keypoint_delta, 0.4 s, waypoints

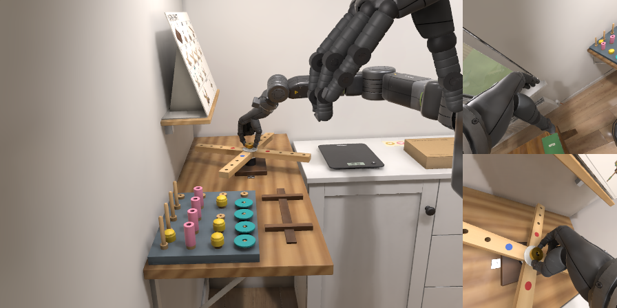R 43 431 1282, 0 100 0, -81 0 59, 14, tips 15 26 124, 16 68 125, 6 43 67, -10 40 59, -21 40 54. L 137 83 347, 0 100 0, 100 0 -8, 96, tips 15 12 123, 21 -106 124, 4 -106 125, -13 -107 122, -28 -104 102. Base. Camera 526, -2 34 94, 100 5 0

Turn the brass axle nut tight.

R499500499484500504515500496t504534486i505467486m500501496r499502498l500501498 L500500500 B500500500
